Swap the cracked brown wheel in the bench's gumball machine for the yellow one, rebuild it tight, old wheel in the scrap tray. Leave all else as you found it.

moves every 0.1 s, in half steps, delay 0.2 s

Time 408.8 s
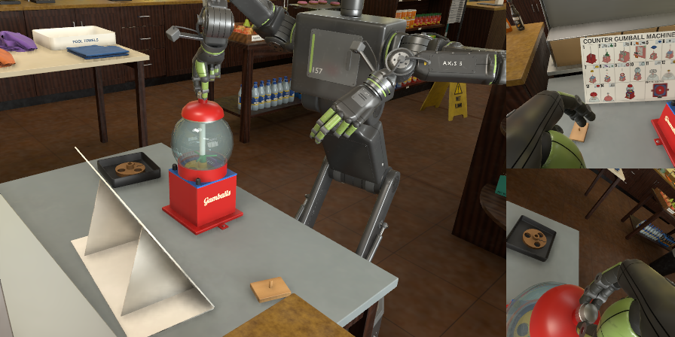C525 R473588551500600500468500595017t513530624i524561625m506562625r490543556l478542551e474513598 L549597510460586530560500580070t515495625i524411625m506411625r490459566l479461560e659551503

R498496507500490500500t502509498i499496499m500497499
R498496507500478500500t500499500i500501500m500501500
R498498507499462498500t500498500i500503500m500503500
R498498504499428498500t500497499i500505500m500506500
R500500503499398498500m500504500e491482542
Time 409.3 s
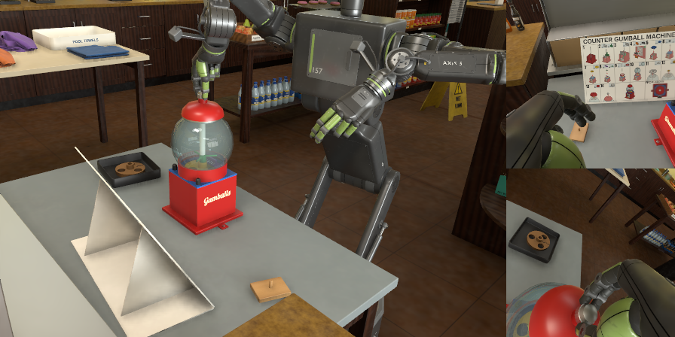C525 R473587552499600501461499592020t514528625i523562625m506562625r490543556l478542551e474512598 L549597511460586530560500580070t515495625i524411625m506411625r490459566l479461560e659551503

R502500503499384498500i500503500
R504500502499380498500t499500500e457508572
R502500503499382498500r500499501l500500501
R501500502499384498500t500501500i500501500r500498504l501498503
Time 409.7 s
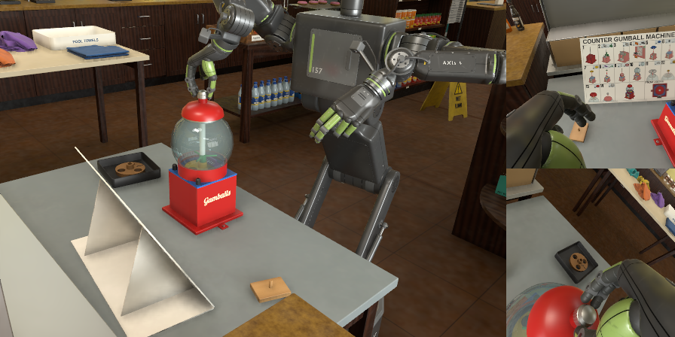C525 R472587552500600501418499557028t514524624i523566625m506567625r490543556l478542551e472509607 L549597511460587530560500580070t515495625i524411625m506411625r490459566l479461560e659551503

R503500500497382500500t501501500r500499503l501497504e443556608
R504498502496384498500m500501500r500499506l500499504
R502498503497392500500t501501500l500500502
R501496502497400500500l501500502
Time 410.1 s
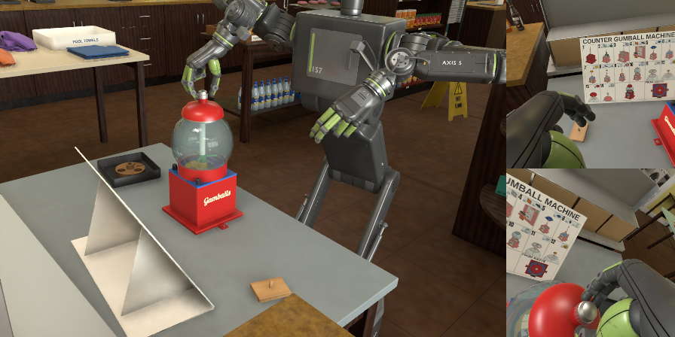C525 R472588552500600501408500462028t514525624i524568625m506567625r490541559l478540554e460517627 L549597511460587530560500580070t515495625i524411625m506411625r490459566l479461560e659551503

R501498502497406500500r500500502l501500502
R500496500497414500500r500500502
R498498501497418500500l500500502
R498498501496418501500e489546516
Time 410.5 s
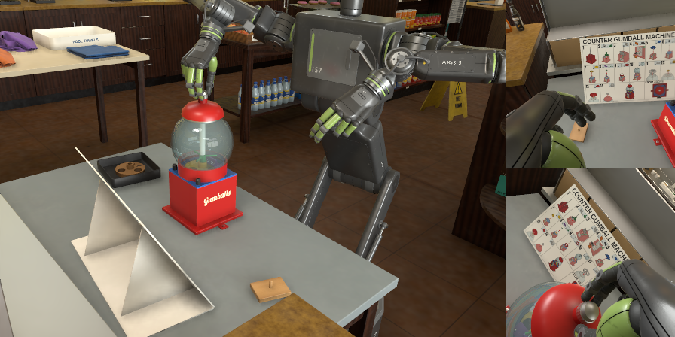C525 R472587552500600501460501408028t514525624i524568625m506568625r490541563l479540557e454531646 L549596511460587530560500580070t515495625i524411625m506411625r490459566l479461560e659551503

R498498501497420502500r500499501e486550498
R497498502500420503500l501500501e483556478
R498500501501412502500e482558459
R500500503500400500500r500500501
